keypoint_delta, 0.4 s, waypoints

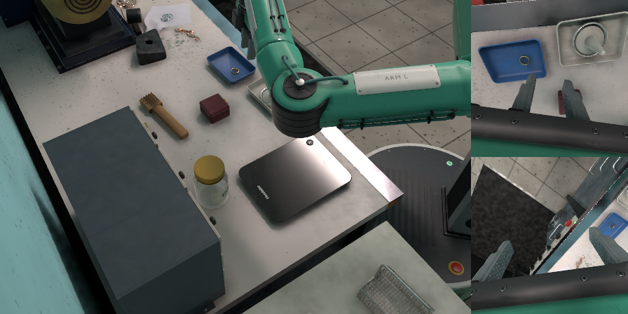R 163 592 1157, 0 100 0, -22 0 -98, 110. L 16 770 921, -9 100 -4, 30 -1 -95, 38. Camera 893, -2 80 60, 100 2 0

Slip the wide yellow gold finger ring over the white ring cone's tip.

R501500500 L452548543520501507520501507
